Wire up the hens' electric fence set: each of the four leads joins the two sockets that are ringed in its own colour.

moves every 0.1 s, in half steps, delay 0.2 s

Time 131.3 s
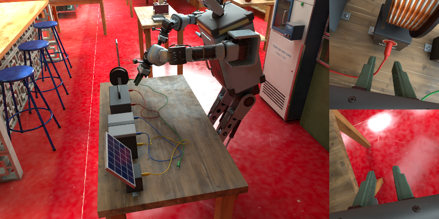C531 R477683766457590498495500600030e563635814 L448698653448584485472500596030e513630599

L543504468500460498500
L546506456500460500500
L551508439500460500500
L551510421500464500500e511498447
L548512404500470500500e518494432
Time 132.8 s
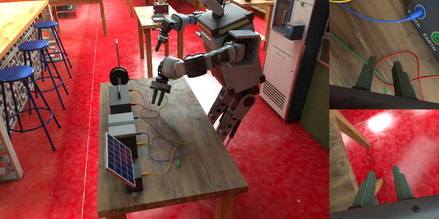C531 R477683766457590498495500600030e563635814 L483702588472585455415500553030e533627554

L532506392500488500500e570498445
L532508392500488500500e571500451
L532508392500486498500e572502456
L532506392500486500500e571504463
L532508394498488500500e570502467
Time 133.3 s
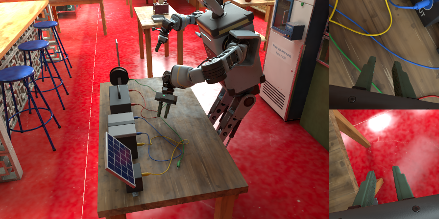C531 R477683766457590498495500600030e563635814 L492705559477585453410500543030e552626537

L532508394498488500500e569502471
L532508392500488500500e564504476
L532508392500488500500e559504481
L532508394500488500500e556504485
L532506392500488500500e547504489
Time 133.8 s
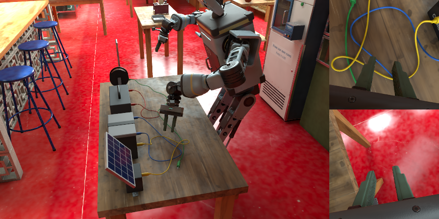C531 R477684766457590498495500600030e562635814 L501707530483585450405500532030e571627528

L534508395500488500500e540504492
L531506396500488500500
L527506410500490500500
L521506429500492500500
L513502456500494500500
